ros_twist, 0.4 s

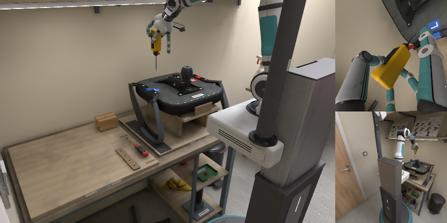R 695 92 520, 68 -1 -74, -1 100 -2, 41, tips 0 -30 144, 96 -31 142, 16 22 146, -18 21 146, -89 -29 145. Base. Camera -426 854 791, 71 -54 -46, -60 -80 2

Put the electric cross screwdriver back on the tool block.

twist: {linear: {x: -0.006, y: 0.265, z: -0.010}, angular: {x: 0.00, y: 0.00, z: 0.00}}
gripper: {position: 0.025}
thumb: {thumb_x: 0.000, thumb_y: 0.000, thumb_z: 0.000}
index: {index_x: 0.000, index_y: 0.000, index_z: 0.000}
middle: {middle_x: 0.000, middle_y: 0.000, middle_z: 0.000}
ring: {ring_x: 0.003, ring_y: 0.000, ring_z: -0.002}
little: {little_x: 0.000, little_y: 0.000, little_z: 0.000}
cmd_vel: {linear: {x: 0.000, y: 0.000}, angular: {z: 0.000}}
